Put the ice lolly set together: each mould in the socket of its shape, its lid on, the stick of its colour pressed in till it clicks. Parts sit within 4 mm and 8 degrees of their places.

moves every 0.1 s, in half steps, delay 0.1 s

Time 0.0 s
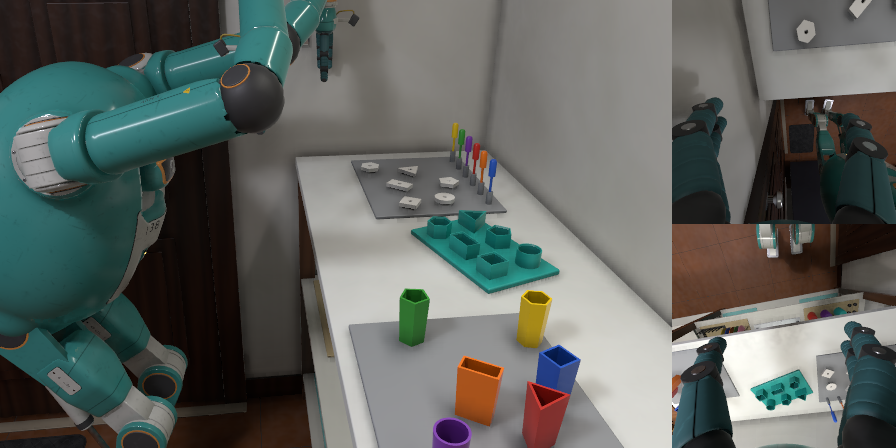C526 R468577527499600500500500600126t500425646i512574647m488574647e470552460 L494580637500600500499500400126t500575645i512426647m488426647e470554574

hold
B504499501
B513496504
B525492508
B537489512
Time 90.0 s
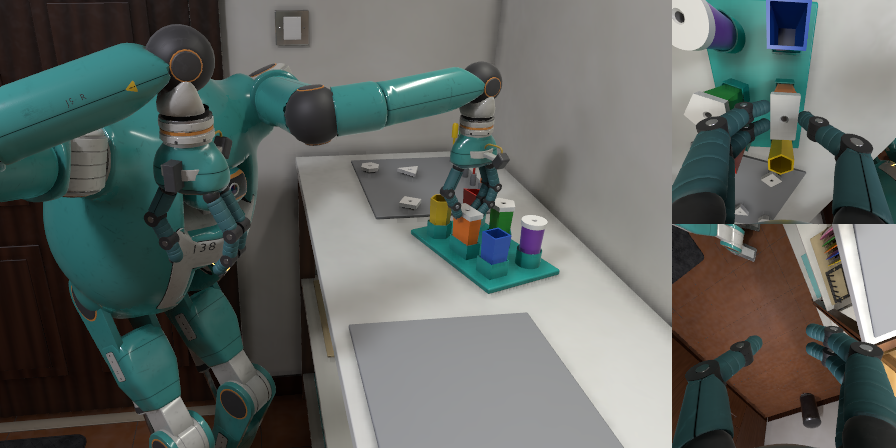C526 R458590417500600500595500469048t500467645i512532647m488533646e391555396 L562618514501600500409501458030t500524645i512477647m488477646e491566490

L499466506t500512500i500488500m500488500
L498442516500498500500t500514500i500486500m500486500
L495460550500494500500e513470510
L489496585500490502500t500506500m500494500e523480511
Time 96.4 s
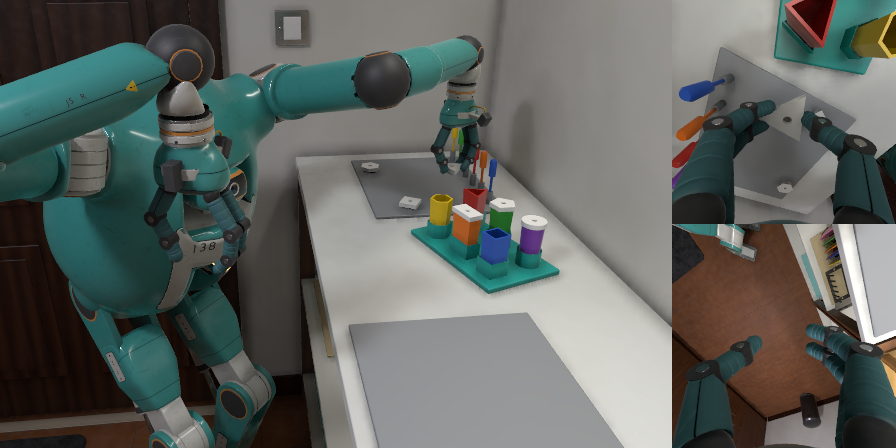C526 R458590417500600500595500469048t500467645i512532647m488533646e391555396 L567614561500600500413500450031t500527645i512483647m488476646e517557505

L527472411500512500500
L526476419498510500500e472490484
L519494440498508500500
L511512465498506500500
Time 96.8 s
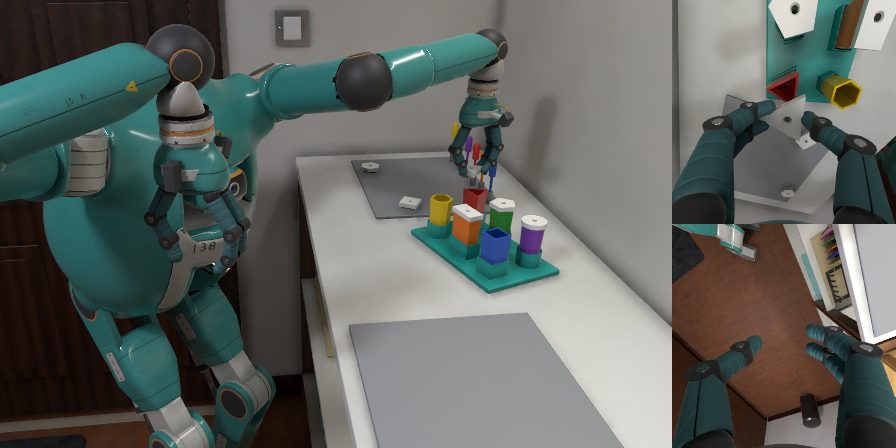C526 R458590417500600500595500469048t500467645i512532647m488533646e390554396 L572610544500600500410500457031t500527645i512483647m488476646e511556502

L507514483
hold
hold
hold
hold
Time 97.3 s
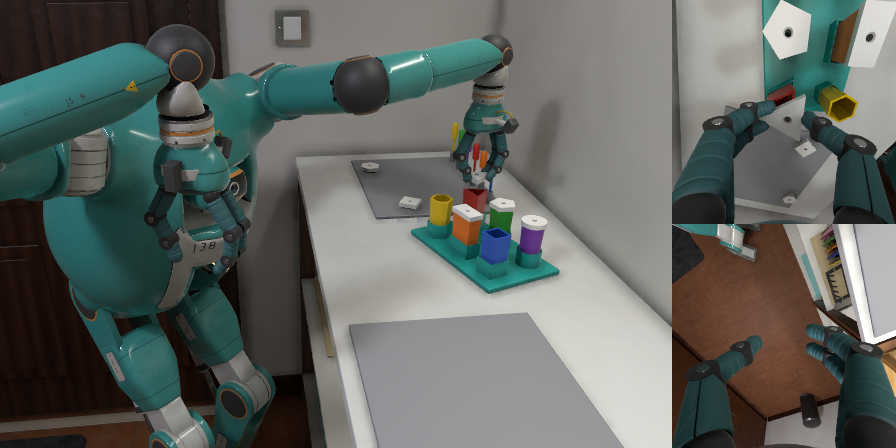C526 R458590417500600500595500469048t500467645i512532647m488533646e391555396 L572611542500600500409500458031t500527645i512483647m488476646e510557501

L504510503
L506520503500500498500
L506528503501500496500
L502528500
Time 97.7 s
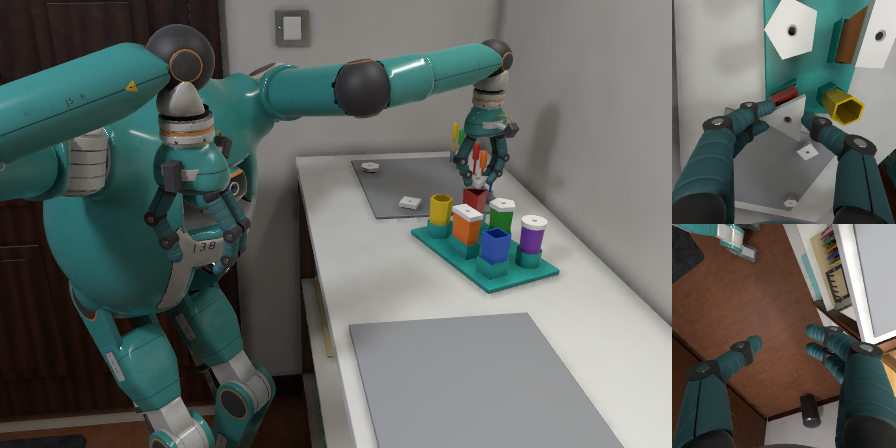C526 R458590417500600500595500469048t500467645i512532647m488533646e390555396 L573615542501600500409501458031t500527645i512483647m488476646e511559501

L500524500
L500518500
L502512500
L500504500
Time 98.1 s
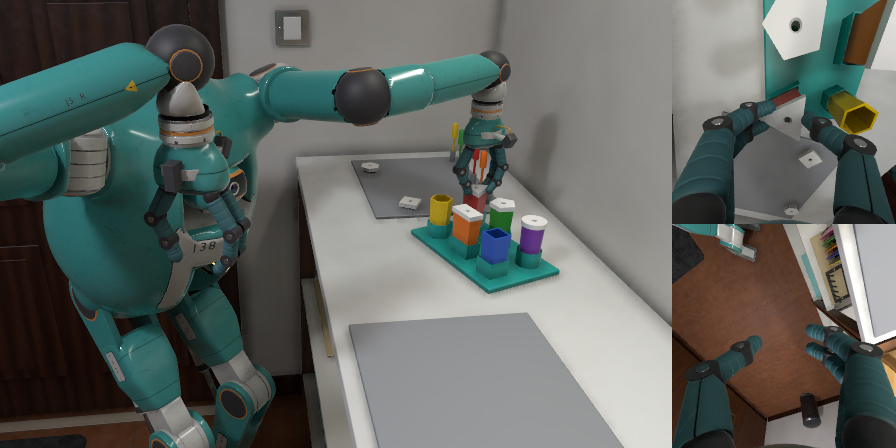C526 R458590417500600500595500469048t500467645i512532647m488533646e390555396 L574619542502600500409502458031t500527645i512483647m488476646e511562500

L500504500t500490497i500508497m500506498
Lt500489497i500509497m500507498
Lt500491498i500507498m500506499
Lt500497500i500502500m500502500
L500502500t500501500i500499500m500499500
L500500500t500502500i500498500m500498500
Lt500503500i500496500m500496500
L500498500t500504500i500495500m500495500
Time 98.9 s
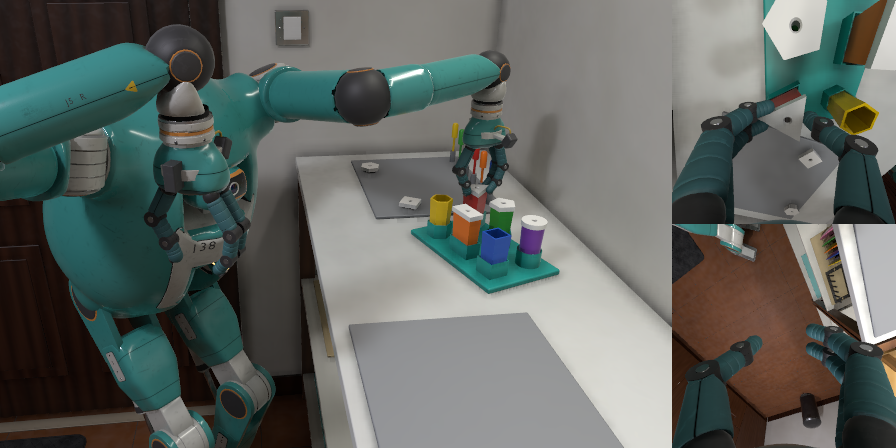C526 R458590417500600500595500469048t500467645i512532647m488533646e391555396 L573619542502600500409502458035t500530645i512481647m488474646e511562500

Lt500511500i500480499m500487500
Lt500508500i500483499m500490500
L500492500t500504500i500489500m500494500
L497464506
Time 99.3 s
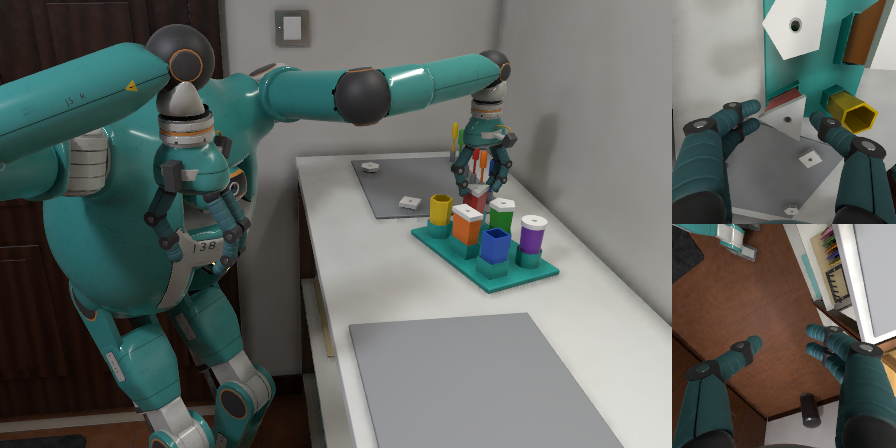C526 R458590417500600500595500469048t500467645i512532647m488533646e390555396 L573618542502600500409501458057t500538646i512464646m488463646e511561500

L492442515500496500500e497464508
L471462546500492500500e502470510
L452500576500488500500e507486509
L446518589500486500500e514492512
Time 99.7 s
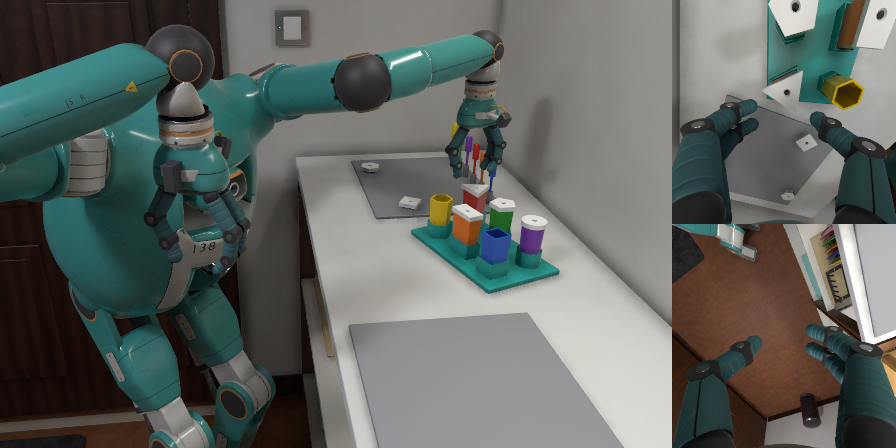C526 R458590417500600500595500469048t500467645i512532647m488533646e390555396 L568611552502600500412502453058t500538646i512463647m488463646e511556502

L446522591500486502500
L444522591500486502500
L444520589500486502500
L444520591502488502500
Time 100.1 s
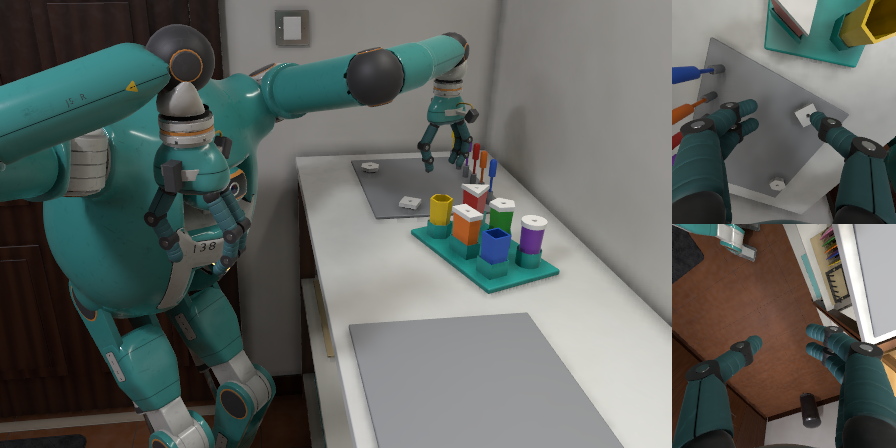C526 R458590417500600500595500469048t500467645i512532647m488533646e391555396 L556616572502600499417501444057t500538646i512463647m488463646e518555507

L446518589502488502500e546492547
L446518589502486502500e547488553
L445518587500486500500
L447518587500486500500
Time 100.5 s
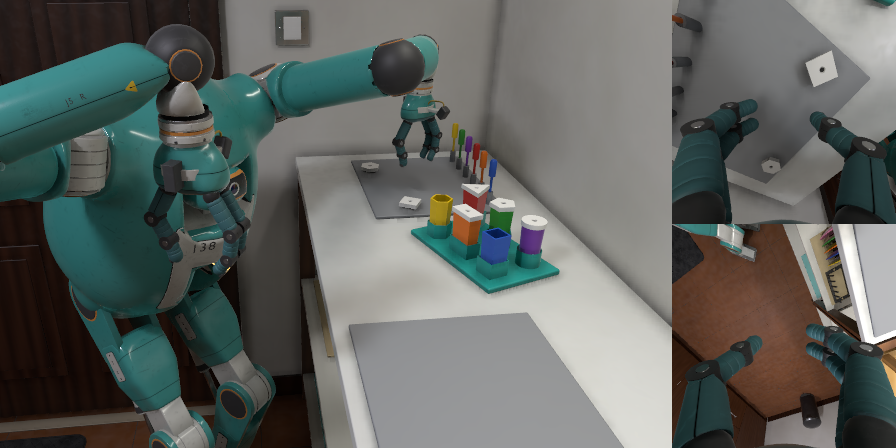C526 R458590417500600500595500469048t500467645i512532647m488533646e390555396 L544619591501600499423500436057t500538646i512463647m488463646e529552519

L444520591502486502500
L446518591502486502500
L446518589500486500500
L447518587500488500500
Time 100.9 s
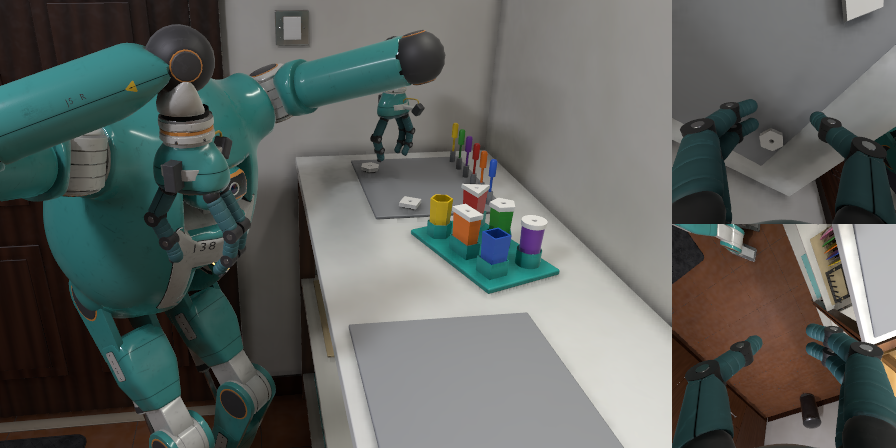C526 R458590417500600500595500469048t500467645i512532647m488533646e390555396 L532623611501600499430500428057t500538646i512463647m488463646e540552539

L450518580502488502500
L465524558502490502500
L481528532
L492520513
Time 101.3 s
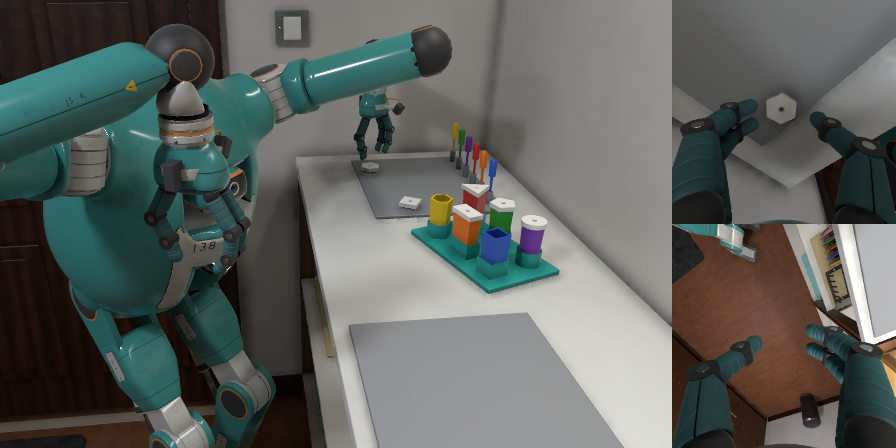C526 R458590417500600500595500469048t500467645i512532647m488533646e390555396 L524629624500600499435499424057t500538646i512463647m488463646e545554555

hold
hold
hold
hold
L500516500
